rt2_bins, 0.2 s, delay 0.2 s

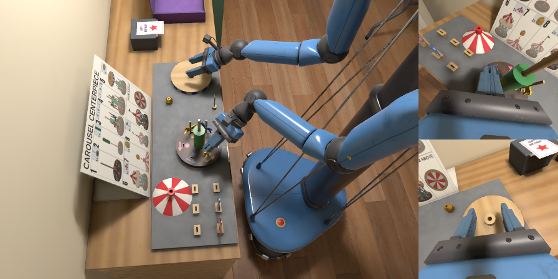R 492 -362 82, 80 -18 -58, -22 -98 0, 56. L 453 15 109, 68 39 -61, 50 -87 0, 3. Base. Camera 515 499 1090, -6 -46 -88, -100 8 3

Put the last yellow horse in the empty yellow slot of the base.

0 128 128 128 128 128 128 104 128 128 128 128 128 128 212 128 128 128
